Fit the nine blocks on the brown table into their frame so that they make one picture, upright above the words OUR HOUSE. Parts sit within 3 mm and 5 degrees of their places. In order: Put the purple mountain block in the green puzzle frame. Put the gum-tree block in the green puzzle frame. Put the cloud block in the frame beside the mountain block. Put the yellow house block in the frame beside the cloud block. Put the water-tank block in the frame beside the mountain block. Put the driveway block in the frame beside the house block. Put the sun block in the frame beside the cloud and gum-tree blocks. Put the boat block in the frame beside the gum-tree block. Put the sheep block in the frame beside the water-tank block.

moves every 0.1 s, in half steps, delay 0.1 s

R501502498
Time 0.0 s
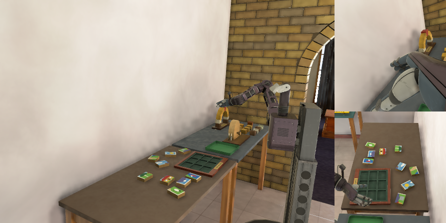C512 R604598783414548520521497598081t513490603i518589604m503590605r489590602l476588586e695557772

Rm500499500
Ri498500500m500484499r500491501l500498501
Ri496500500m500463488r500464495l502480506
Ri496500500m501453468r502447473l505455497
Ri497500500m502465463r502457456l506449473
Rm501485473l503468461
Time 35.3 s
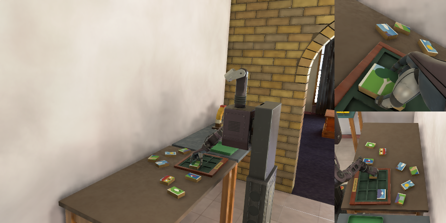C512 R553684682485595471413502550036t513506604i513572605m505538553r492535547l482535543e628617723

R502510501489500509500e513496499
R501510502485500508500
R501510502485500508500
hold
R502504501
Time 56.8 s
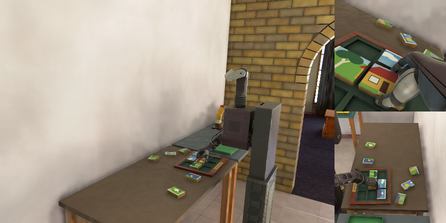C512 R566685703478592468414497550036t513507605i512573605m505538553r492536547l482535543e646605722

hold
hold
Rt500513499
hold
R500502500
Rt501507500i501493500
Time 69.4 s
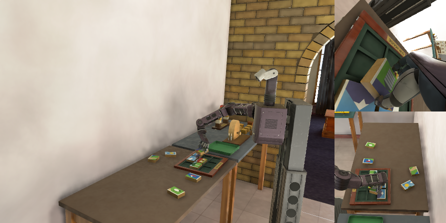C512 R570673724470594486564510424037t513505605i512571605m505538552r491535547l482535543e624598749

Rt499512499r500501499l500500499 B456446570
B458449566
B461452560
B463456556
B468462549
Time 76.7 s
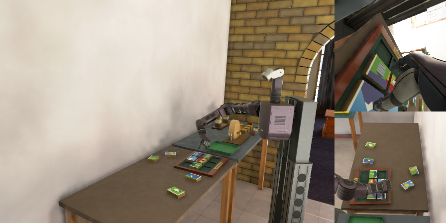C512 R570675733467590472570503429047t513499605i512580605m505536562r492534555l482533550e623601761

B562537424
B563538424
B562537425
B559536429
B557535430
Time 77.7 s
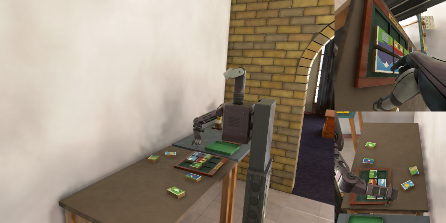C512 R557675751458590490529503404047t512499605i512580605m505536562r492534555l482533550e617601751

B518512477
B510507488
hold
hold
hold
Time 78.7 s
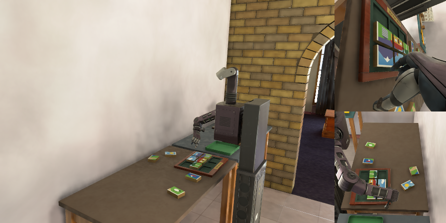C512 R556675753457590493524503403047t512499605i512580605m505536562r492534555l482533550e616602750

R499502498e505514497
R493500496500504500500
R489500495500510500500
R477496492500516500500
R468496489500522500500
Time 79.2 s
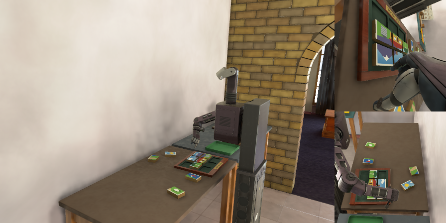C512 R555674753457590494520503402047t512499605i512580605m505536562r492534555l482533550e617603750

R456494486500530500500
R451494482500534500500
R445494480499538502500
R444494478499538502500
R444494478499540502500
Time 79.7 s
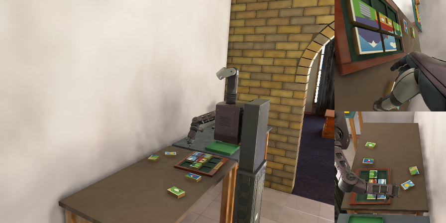C512 R543673749457590506492503400047t512499605i512580605m505536562r492534555l482533550e616603750

R443496475500540500500
R443496475500540500500
R443498474499540502500
R445498474499540502500
R446500472500540500500
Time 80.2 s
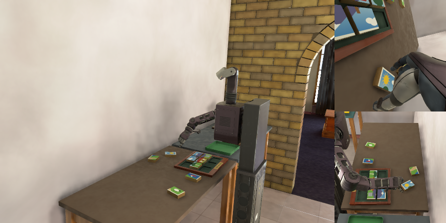C512 R529672744461590520459502409047t512499605i512580605m505536562r492534555l482533550e611603750

R446500472500540500500
R446502470500540500500e448464502
R450502471499538502500e444470499
R452502472499536502500
R452504470498536501500
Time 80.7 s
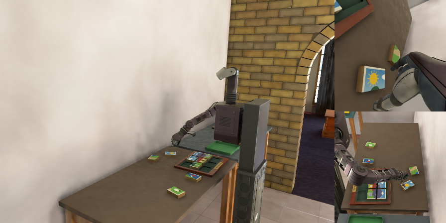C512 R516672738470590532431502428047t512499605i512580605m505536562r492534555l482533550e599598750

R449506469500540500500
R448506471500542500500
R446506470501544502500
R449506469501542502500
R449508467501542502500
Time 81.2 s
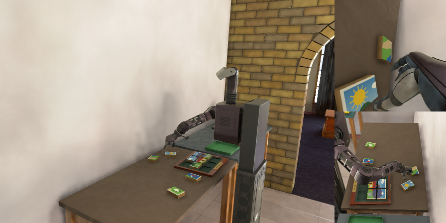C512 R505673732481590539412502452047t512499605i512580605m505536562r492534555l482533550e592608746

R450508465499540502500
R450510463499540502500
R451512461502540501500
R451512461502540501500e430524447
R453514462502540501500
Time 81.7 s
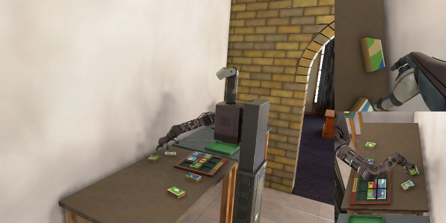C512 R492675723494590543401501485047t512499605i512580605m505536562r492534555l482533550e577619736

R451514461502540501500
R455514460500538500500
R456512463499536502500
R464512467501532502500
R471512471502526501500
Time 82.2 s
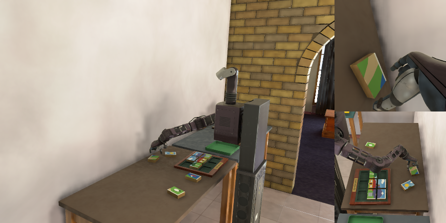C512 R480678713510590542402500522047t512499605i512580605m505536562r492534555l482533550e558624716

R479510478502518501500
R487508486500512500500
R494504492500506500500
hold
hold
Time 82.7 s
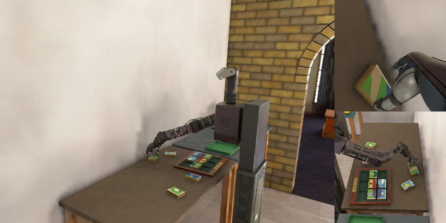C512 R476680709516590541406500534047t512499605i512580605m505536562r492534555l482533550e553624708

hold
R501506502
R502512507
R504518509
R504520509502500501500
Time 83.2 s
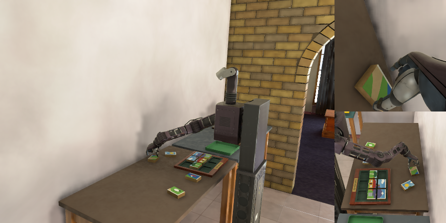C512 R476681710515590541406500534047t512499605i512580605m505536562r492534555l482533550e553625709

R506524510
R506524510
R506522510
R502516507t500503500i500495500
R501512504
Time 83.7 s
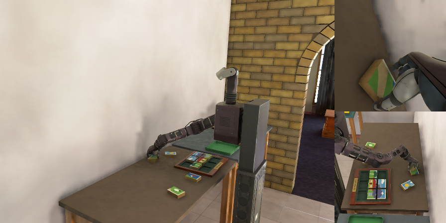C512 R478686713515589542406500534046t513499605i512579605m505536562r492534555l482533550e554627708

R500508500t500503500i500495500
Rt500503500i500495500
Ri500495500
R502502501t500503500i500495500
Rt500499500i500499500
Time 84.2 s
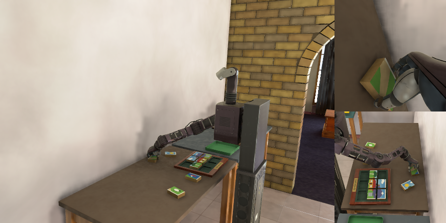C512 R478687713515589542406500534039t513503605i512572605m505536562r492534555l482533550e555627708

Rt500504500i500495500m500500499
Rt501509500i501490500m500500498r500500498l500500498
Rt501512500i501488499m500500497l501500498
R500500500m500500497r500500498
R500496500t500513500i501487499m500500497r500500498l501501498
R501492498i501488499m500500497r500500498
R499486498r500500498l500500498
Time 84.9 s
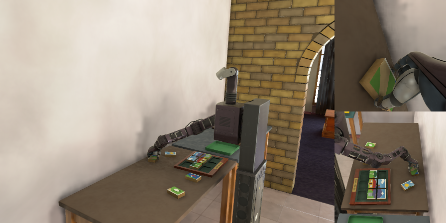C512 R478687714515589542406500534037t513504605i513570605m505536558r492534552l483533547e555627708

R499480498m500500497r500500498l500500498e497486510
R500474500e498482514
R504468499500498500500m500500498r500500498l500500498
R507468498500496500500
R513468497500490500500m500501498r500501498l500501499
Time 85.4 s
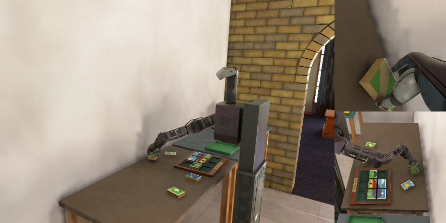C512 R478680713515589542406500533037t513504605i513570605m505536554r492534550l482534544e555624712

R522470496498484499500
R533474495498476499500
R540476492498468499500
R544482492499464498500r500501499l500501499
R549488489499462498500
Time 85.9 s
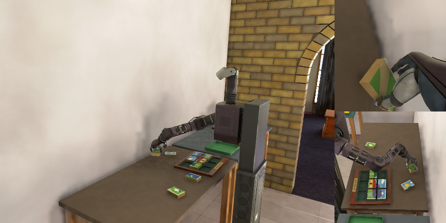C512 R485673712506590543401500514038t513504605i513570605m505537553r492535548l482535544e564622725

R551492489499462498500
R551494489498462499500e550482550
R550492491498460499500
R550494491499460498500
R550494491497460497500
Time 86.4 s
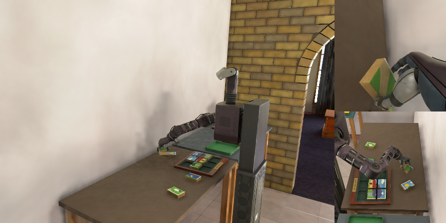C512 R497671710492590542402501480038t513504605i513570605m505537553r492536547l482535543e578618737

R549494489497462497500
R550494491499460498500
R550496491499460498500
R548498491499460498500
R548498491499462498500
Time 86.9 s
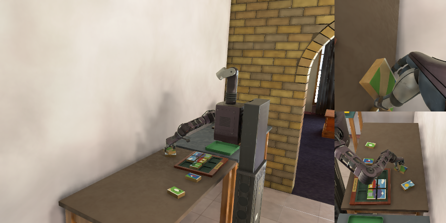C512 R509669707480591536415502448038t513504605i513570605m505537553r492536547l482535543e590612744

R548498491499462498500
R550498491499460498500
R548498491501460498500
R548498491501460496500
R548500491499460496500e519452514
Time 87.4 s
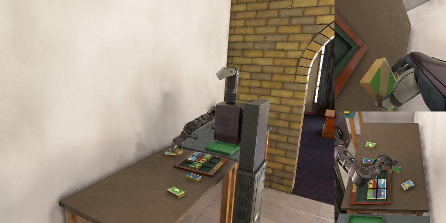C512 R521668705470591528437503422038t513504605i513570605m505537553r492536547l482535543e599604749

R548500491499460496500e513448512
R548500493501460498500e512450510
R548502491501460498500
R548502491501460498500
R548502491501460496500e517478505
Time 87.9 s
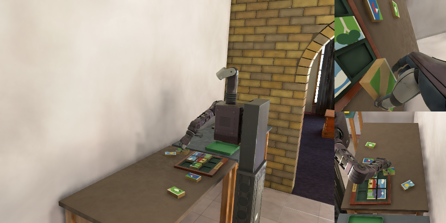C512 R533668703465592516467504406038t513504605i513570605m505537553r492536547l482535543e602593751

R548502493501460496500e522496502
R548504491501460496500t502513499
R546504490501458498500
R547504488501458498500
R546504490501458498500
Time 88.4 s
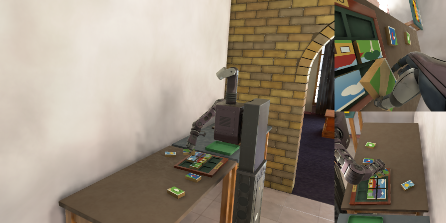C512 R545668701463593504501505400037t514504604i513570605m505537553r492536547l482535543e608593751

R548506491501460498500t500513500
R548506491502460499500
R546506490502460499500
R546508492502460499500
R546508490502460499500e500496500
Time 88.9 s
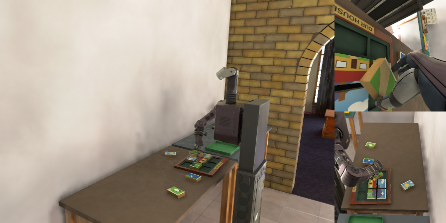C512 R556669698464593494532506405037t514504604i513570605m505537553r492536547l482535543e611594751

R546508490502460499500
R546508492502460499500
R546510492502462499500t499513500
R546510490502462499500
R544512490502462499500
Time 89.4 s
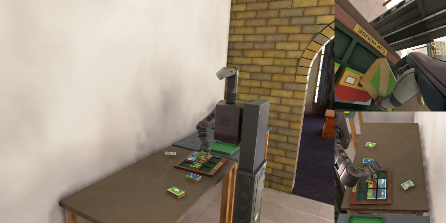C512 R569671696469593483565508424037t513504605i513570605m505537553r492536547l482535543e612595751

R542512491502462499500e500510500
R538516492502466499500e501518498
R533518493502472499500e499518498
R524518494501478498500e492512498
R516518494501484498500e490508499
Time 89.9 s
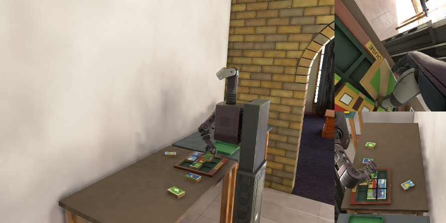C512 R579674694475594476584508446037t513504605i513570605m505537553r492536547l482535543e612598751

R509516496e492504500
R504510499502496501500
R500506500
R499504498500500500500
R499502498
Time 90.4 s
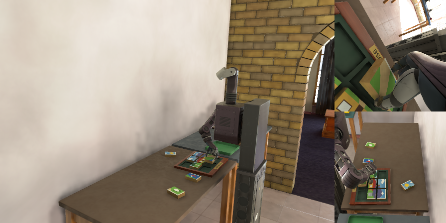C512 R581677694477594475587508451037t513504605i513570605m505537553r492536547l482535543e610599751

hold
hold
R501508498
R501514498
R501520498
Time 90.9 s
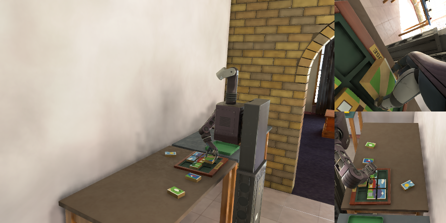C512 R581678693477594475587508451037t513504605i513570605m505537553r492536547l482535543e610599751

R501522498
R501520498
R499516498
R501512498
R503510497
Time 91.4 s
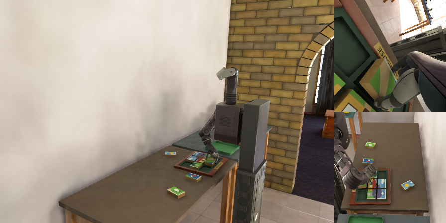C512 R581682693477594475587508451037t513504605i513570605m505537553r492536547l482535543e609602750

R501508498499500496500
R498508499496500493500
R495508496496500493500
R497508497
R499508498493500502500
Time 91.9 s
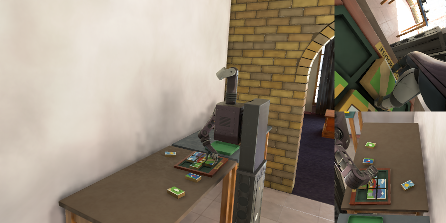C512 R581684693481594473587503451037t513504605i513570605m505537553r492536547l482535543e607603750

R499510502488502507500
R501510504485502508500
R501508502487500509500
R501504502492500506500
hold
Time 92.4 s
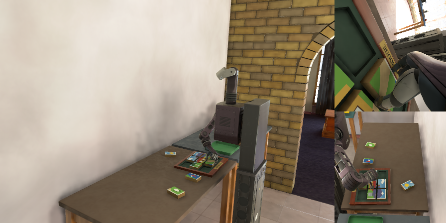C512 R581685693475590464586504450037t513504605i513570605m505537553r492536547l482535543e612604750

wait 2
Rt500507500i500494500
Rt501500500i500499500
R498500499t500498500i500502500
Rt500498500i500502500
hold
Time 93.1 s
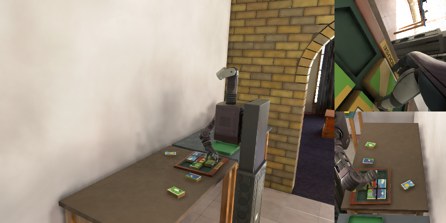C512 R581685694475590464586504450040t513502605i512572605m505537553r492536547l482535543e612604750

R498502501
R498500501t499498500
R498496499
R500492500t500496500
R501488502
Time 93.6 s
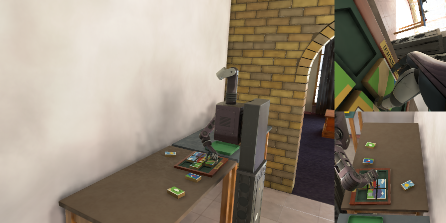C512 R581685694475590464586504450040t513503605i512573605m505537553r492536547l482535543e612604750

R503482505t500496500
R502478507
R497474510498502499500
R487472515498506499500t501499499
R470470525501514498500t500504500i500503500m500499504r500500501l500499503
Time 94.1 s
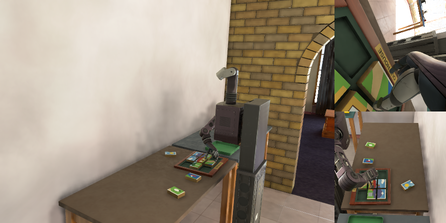C512 R581679696475590463586503449044t512499605i512573605m505537553r492536547l482535543e616600751

R453472533501522498500t500500499i500507500m500499506r500498505l500499502e501476504
R437476540501528498500t500499500m500499506r500499504l501498505
R425482545500532500500m500500505l500499502
R415488551500538500500m500500504r500500502l501498503
R411496550500540500500l500499502
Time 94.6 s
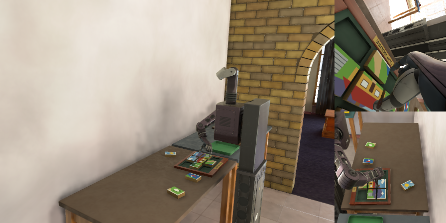C512 R567672706468590470573502431047t513499604i512580605m505536560r492534552l482533547e614597751

R409500551501540498500r500500502e461502499
R407504551501540498500r500500502l500500501e457502498
R407508551500540500500l500500501e451506497
R409512551500540500500r500500502
R406514552500540500500
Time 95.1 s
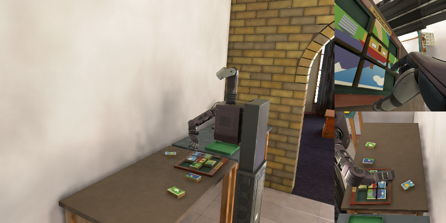C512 R544673720461590481545501411047t513498604i512580605m505536562r492534554l482532549e603599750

R407518551500540500500
R412522548500540500500e446522485
R419522544500536500500e449520481
R429520538502532501500
R441520531502526501500
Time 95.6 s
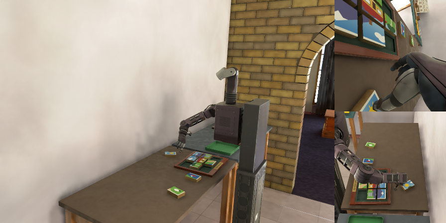C512 R522677733458591494514500401047t513498604i512580605m505536562r492534556l482532549e589605746

R456516523502520501500
R473512515500512500500
R488506507500506500500
R496504501
hold
